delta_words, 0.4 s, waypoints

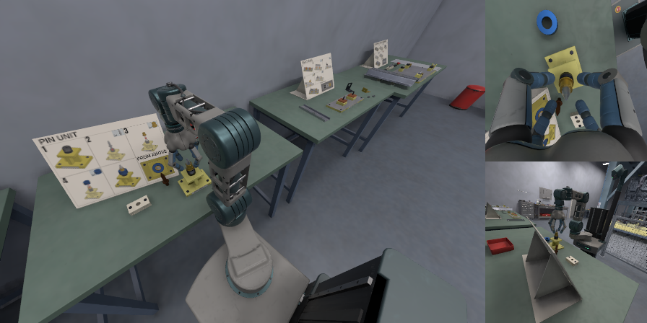R -226 476 464, 0 100 0, -46 0 -89, 62, tips 0 -41 157, 40 0 158, 0 40 158, -40 0 157. Base. Camera 628, 0 72 70, 100 0 0

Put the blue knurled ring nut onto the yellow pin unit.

R right 30 up 40 away 23 tipaway 0 open 4t500499500i502500500m500502500r498500500 B500500500
